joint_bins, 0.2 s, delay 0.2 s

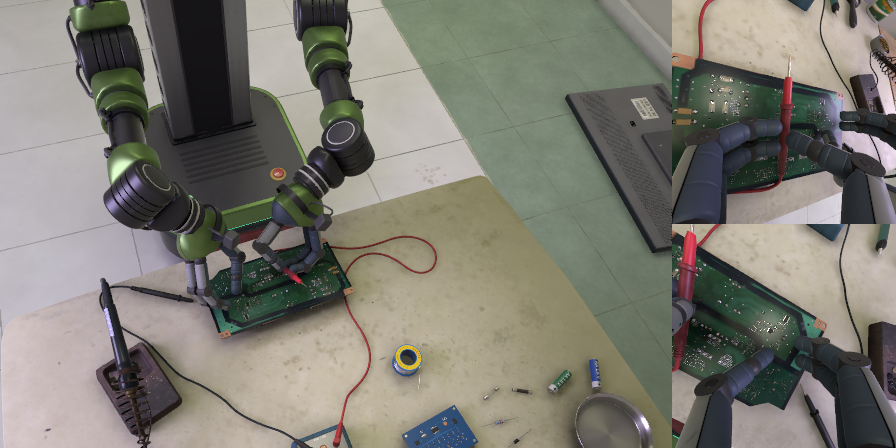R joints 3 34 71 39 -97 45, 754 -164 41, 58 13 -80, 54 -80 25, 22, tips 0 -20 145, 12 19 147, -12 19 147. L joints -13 30 67 65 -59 76, 749 -64 47, 55 -40 -74, -8 -90 43, 3, tips 0 10 128, 12 -10 130, -12 -10 130. Torso joints 500. Camera 1222 -239 971, -48 27 -84, 37 92 8

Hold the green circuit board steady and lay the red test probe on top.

128 128 128 128 128 128 65 128 128 128 128 128 128 128 128 128 127 150 93 119 116 132 0 128 128 128 128 128 128 128 128 128 128
